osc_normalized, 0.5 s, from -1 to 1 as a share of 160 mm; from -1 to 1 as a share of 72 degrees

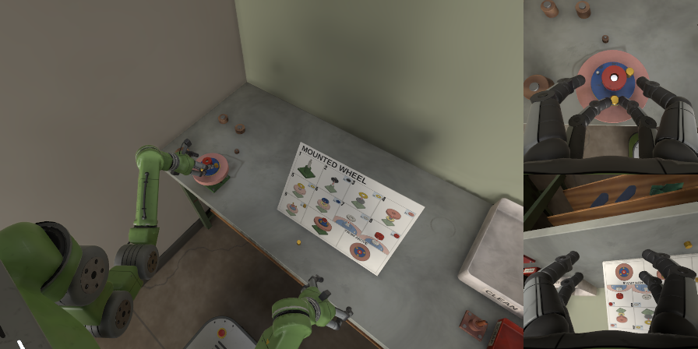R 452 -210 121, 54 -14 -83, 18 98 -5, 90, tips 19 -53 146, 18 53 146, -18 53 147, -18 -53 147. L 544 442 132, 62 1 -79, 1 -100 0, 73, tips 18 44 146, 18 -45 147, -18 -5 145, -18 19 150. Base. Camera 242 -232 1017, 38 42 -82, 65 -75 -8

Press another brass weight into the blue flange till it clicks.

[0.000, 0.000, 0.000, 0.000, 0.000, 0.000, -0.42, 0.000, 0.000, 0.000, 0.000, 0.000, 0.000, 0.000, 0.000, 0.000, 0.000, 0.000, 0.000, -0.003, -0.003, -0.017, 0.000, 0.000, 0.000, -0.15, 0.000, 0.000, 0.000, 0.000, 0.000, 0.000, 0.000, -0.128, 0.063, 0.000, 0.000, 0.000, 0.000, 0.000, 0.000]
